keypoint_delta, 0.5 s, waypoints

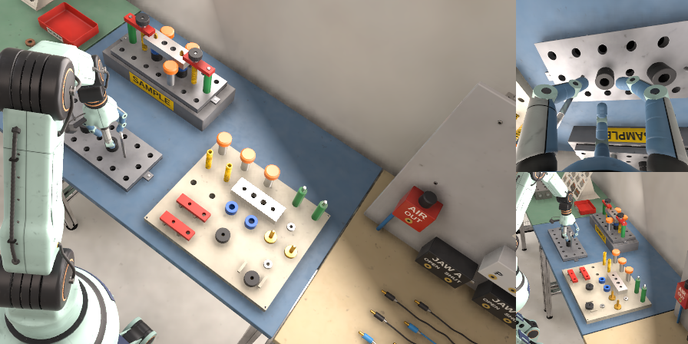R -246 1086 708, 10 99 -2, -30 5 95, 47, tips 0 -31 146, 27 16 147, -27 16 147. Base. Camera 1149, 14 86 50, 99 -16 0

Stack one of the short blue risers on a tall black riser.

R537337479508499502489500504t500500500i501500500m500500500 B500500500
